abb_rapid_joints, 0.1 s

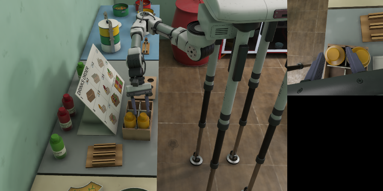R joints 54 92 -90 139 -80 54 -17, 534 210 155, -7 58 -81, 99 13 1, 47. Torso joints 635. Base. Camera 563 1164 1065, -3 -76 -65, -100 7 -3
MoveAbsJ [54.4,92.2,-90.5,138.6,-79.6,53.7,-16.9], vmax, fine, tool0;
g_MoveTo 47.1;
Set_torso [634.6];
Set_base [0.0,0.0,0.0];

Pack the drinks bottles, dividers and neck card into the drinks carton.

MoveAbsJ [55.3,93.0,-85.8,135.0,-73.5,57.1,-20.7], vmax, fine, tool0;
g_MoveTo 60.1;
Set_base [-0.1,0.0,0.0];
